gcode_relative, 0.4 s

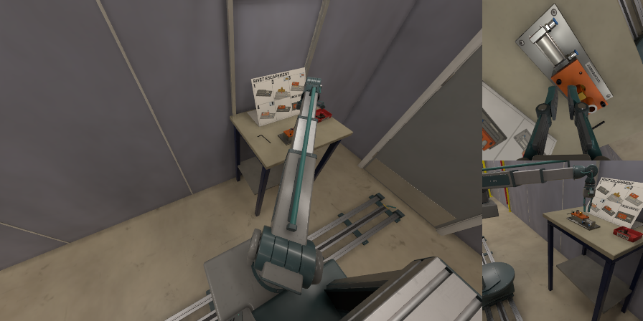R 611 -542 945, 0 0 -100, -83 56 0, 15. Base. Camera 24 137 1558, 58 -27 -77, -43 -90 0

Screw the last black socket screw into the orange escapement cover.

G91 G1 X-22.3 Y41.4 Z0.0 A0.3 B0.3 C42.3 S14.9
